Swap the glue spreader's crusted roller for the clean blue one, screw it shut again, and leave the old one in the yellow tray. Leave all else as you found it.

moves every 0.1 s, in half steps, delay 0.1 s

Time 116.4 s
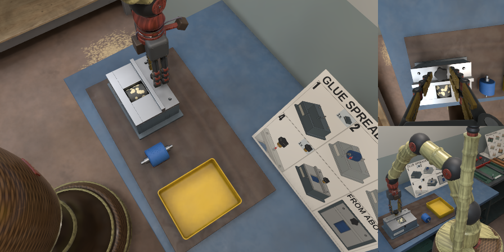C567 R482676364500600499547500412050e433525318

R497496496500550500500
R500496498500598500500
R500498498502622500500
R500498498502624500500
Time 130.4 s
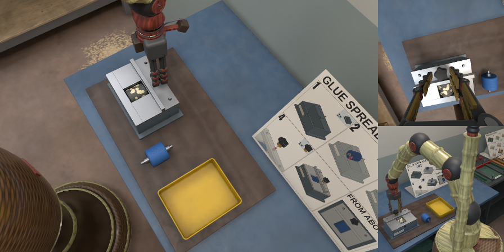C567 R482675364500600499527499404049e433524318

R499496496502624500500
R499496496500624500500
R500496498500624500500
R500498500500624500500
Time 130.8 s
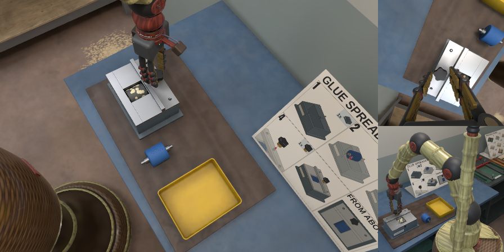C567 R482675364500600500443500418049e433524318

R500498498500624500500
R500496498500624500500
R500496498502624500500
R498496498502624500500
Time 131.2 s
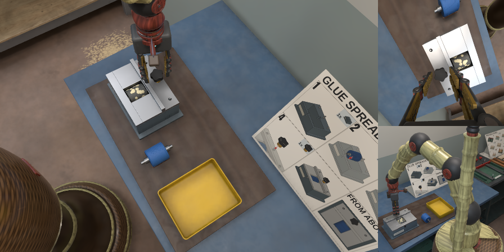C567 R482675364500600500400500493049e433524318

R499498496502624502500
R500496498500622502500
R500496498500622502500
R500496498500624500500
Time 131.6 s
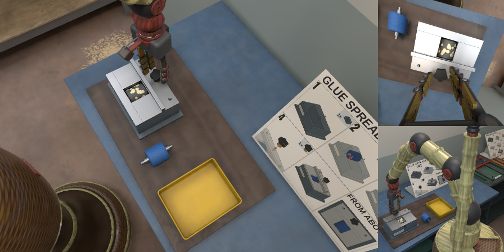C567 R482675364500600500431500572049e433524318

R499498496500624500500
R500498498500624500500
R500496498502624500500
R498496498502624500500
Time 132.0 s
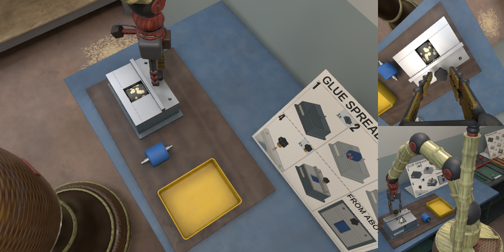C567 R482675364500600500512500599049e433524318

R497496496500624502500
R500496498500624502500
R502496498500624500500
R500498498500622500500
